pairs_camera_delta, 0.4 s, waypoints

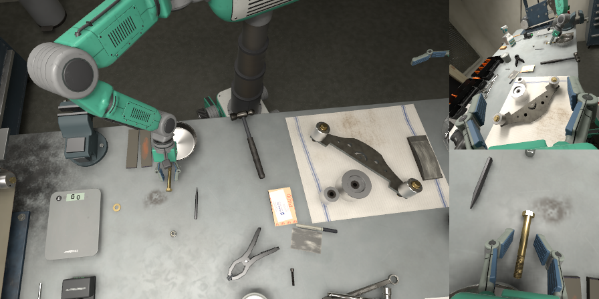R -193 96 1023, 1 82 57, -100 2 -1, 36. L 558 -191 790, -77 63 14, -52 -73 44, 116. Base. Camera 1010, 0 -34 -94

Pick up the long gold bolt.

R: position x=+0 y=+1 z=+3 rotation rx=+0.2 ry=+0.1 rz=-0.2 grip=-19 | L: position x=+0 y=+1 z=+0 rotation rx=+0.0 ry=-0.1 rz=+0.0 grip=-59 | base forward=+0 left=+0 turn_left=+0.0
